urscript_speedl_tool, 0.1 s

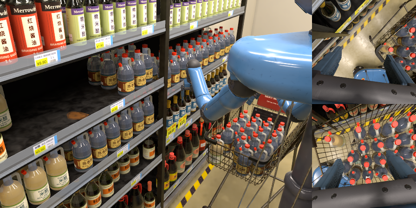R 619 759 1569, -23 94 25, 66 -4 75, 94. L 221 716 1507, 4 97 24, 100 -5 1, 94. Camera 1769, 1 45 89, 100 -1 0

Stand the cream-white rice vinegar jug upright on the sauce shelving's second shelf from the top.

speedl(in_tool([0.029, -0.150, 0.171, 0.00, 0.25, -0.13]), a=5) # right
rq_move(0) # right
speedl(in_tool([0.000, 0.000, 0.000, 0.00, 0.00, 0.00]), a=5) # left
rq_move(0) # left
